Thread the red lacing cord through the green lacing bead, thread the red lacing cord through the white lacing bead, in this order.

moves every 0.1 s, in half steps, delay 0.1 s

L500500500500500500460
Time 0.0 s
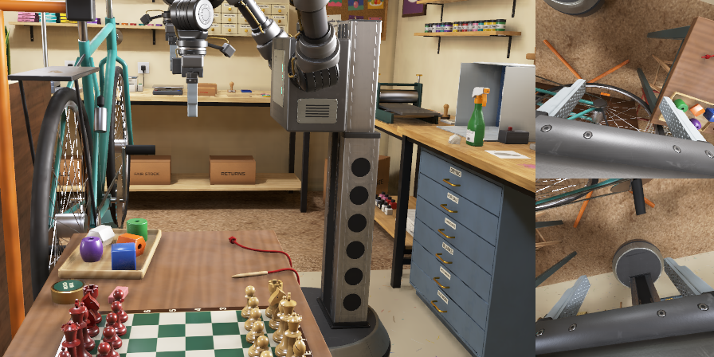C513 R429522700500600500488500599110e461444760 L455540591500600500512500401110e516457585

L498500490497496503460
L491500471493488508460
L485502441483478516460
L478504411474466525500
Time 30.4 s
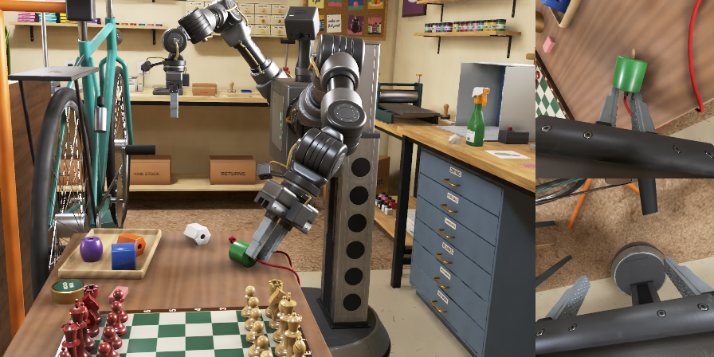C513 R429556700500600500488500599110e461478760 L493592497449582475564555554019e535507574

L515474509499500498500
L519454518502500495500
L510450526507500486500
L485464535516498471500
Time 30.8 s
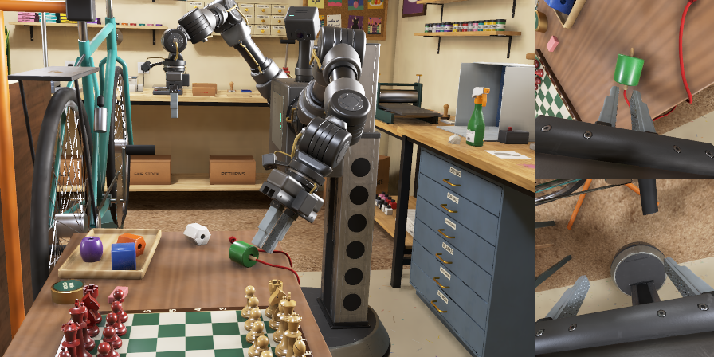C513 R429556700500600500488500599110e461478759 L496586499451584476565553554019e536503576

L456484539522496457500
L438494543528494446500
L437502541528494446500
L446510535525496454500
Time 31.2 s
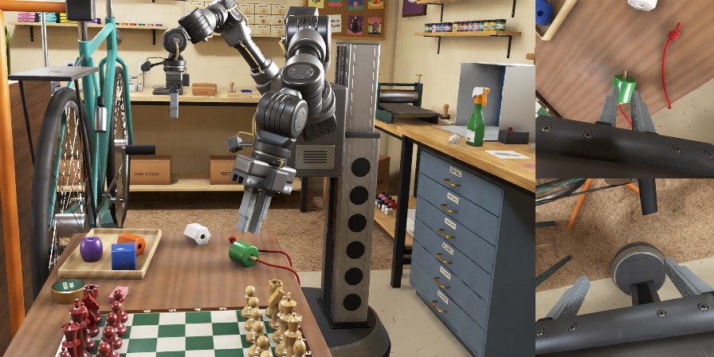C513 R429556700500600500488500599110e461478760 L488583507479597489575523562019e519497580

L462524523518496466500
L483544510509498481500
L499550498
L509540491
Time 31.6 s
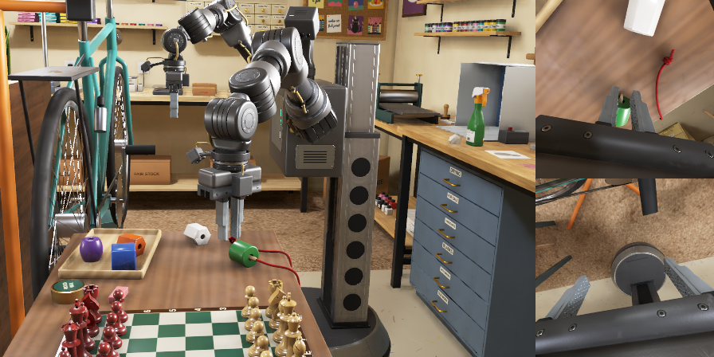C513 R429556700500600500488500599110e461478759 L481589511500600500576500565019e503505580

L512522488
L510510489
L507502492500500500500
hold
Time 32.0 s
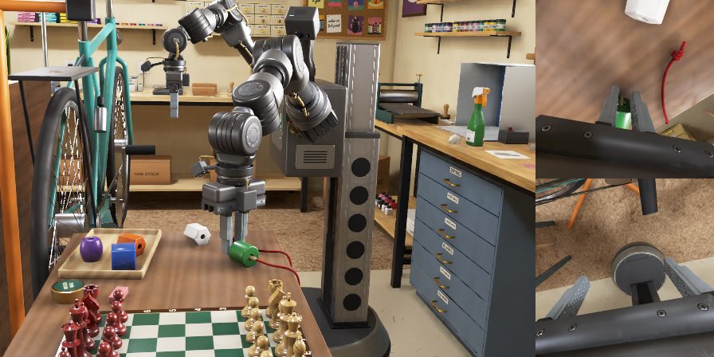C513 R429556700500600500488500599110e461478760 L483593509500600500576500565019e503509577

L502498499500500500481
hold
hold
L500500500
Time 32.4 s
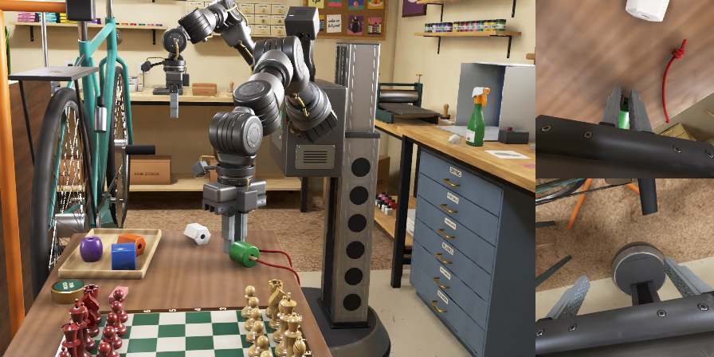C513 R429556700500600500488500599110e461478760 L484593508500600500576500565006e504509577

hold
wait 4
L495498504
L492498510
L481498522
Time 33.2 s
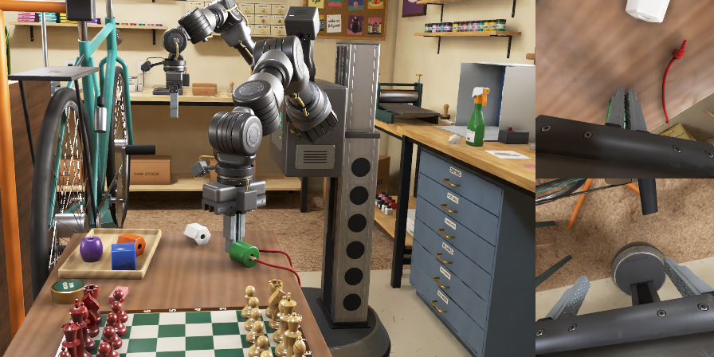C513 R429556700500600500488500599110e461478759 L483593509500600500576500565004e503509577

L473498532
L463498541
L462500543
L466504542
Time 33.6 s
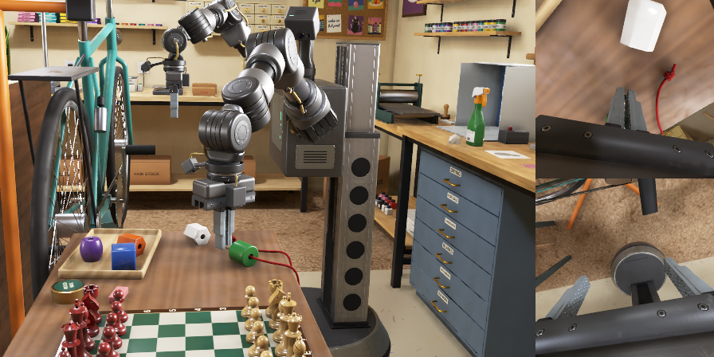C513 R429556700500600500488500599110e461478759 L477593515500600499576500565004e500505581

L474510534
L478514525
L484514518
L491510513
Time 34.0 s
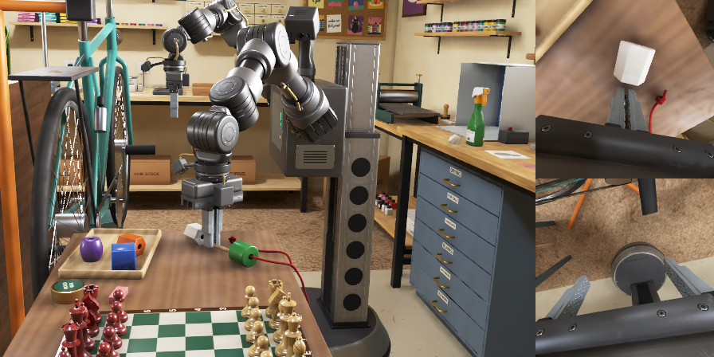C513 R429556700500600500488500599110e461478759 L472595521500600500576500565004e495502585

L495506509
L497504503
L498502501500500500518
hold
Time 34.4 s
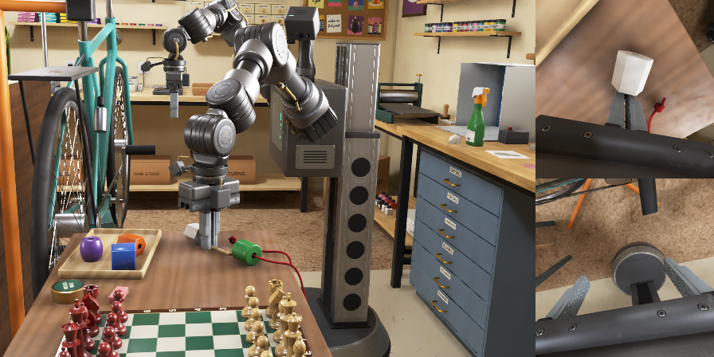C513 R429556700500600500488500599110e461478759 L471597523500600500576500565004e494502585

hold
hold
L503498501
L505490496
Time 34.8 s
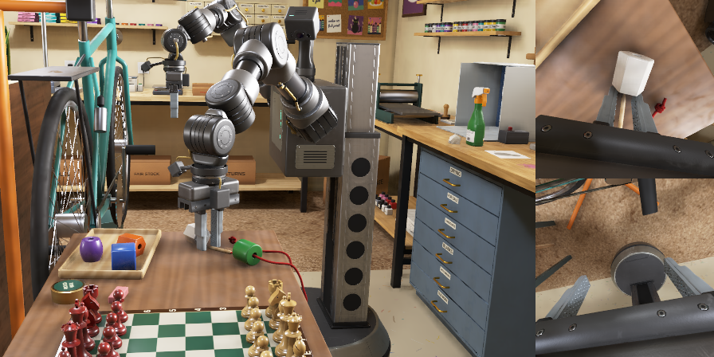C513 R429556700500600500488500599110e461478760 L471597523500600500576500565022e494503585

L511480486
L532468464
L550462445
L551468442
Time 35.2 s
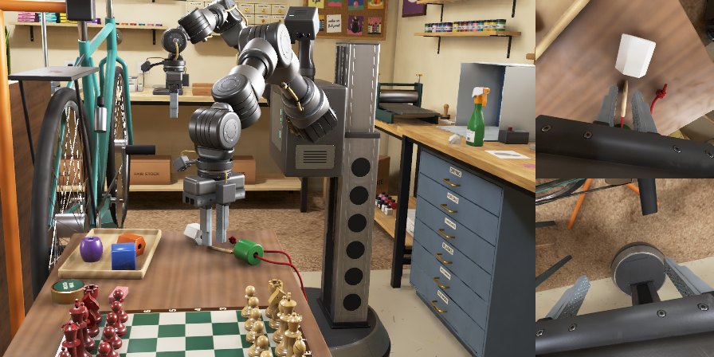C513 R429556700500600500488500599110e461478760 L475592518500600500576500565022e496502584

L539478456
L520490476
hold
L500498500
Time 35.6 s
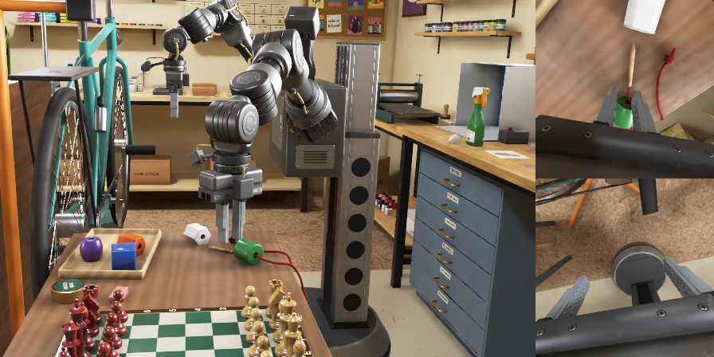C513 R429556700500600500488500599110e461478760 L482588510500600500576500565022e503506579

hold
hold
L503512503500492500500
L505524506500484500500
L506536508500480500500
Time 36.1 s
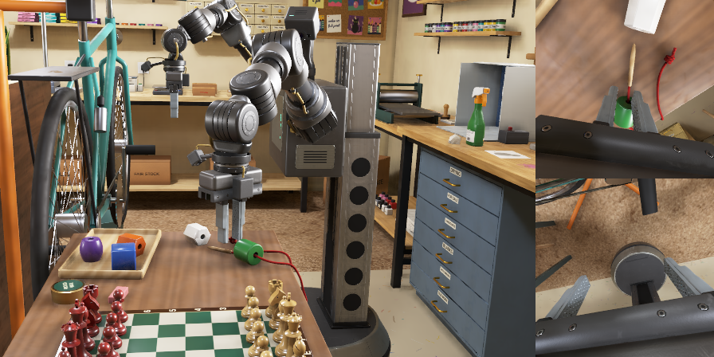C513 R429556700500600500488500599110e461478760 L482589510500600500575500566022e503506579

L505536506500482500500
L504528505500488500500
L502516504500494500500
hold
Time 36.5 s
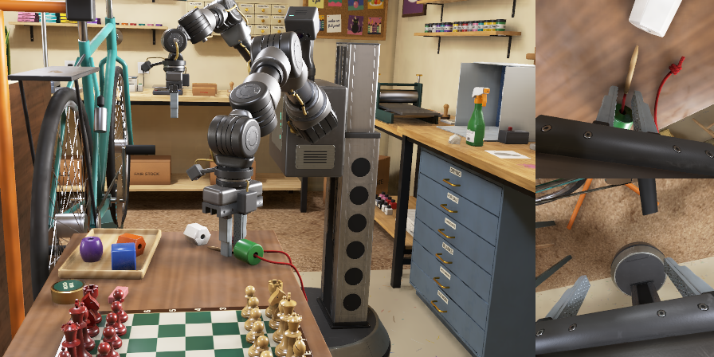C513 R429556700500600500488500599110e461478759 L483596512500600500566500575022e502507579

hold
L500500500
L500500500500500500478
hold
hold
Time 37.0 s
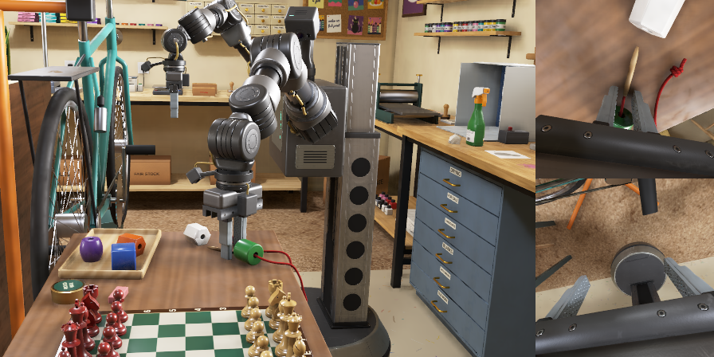C513 R429556700500600500488500599110e461478759 L483597512500600500566500575022e502507579

hold
hold
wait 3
L498494501501502502500
L496488500503506503500
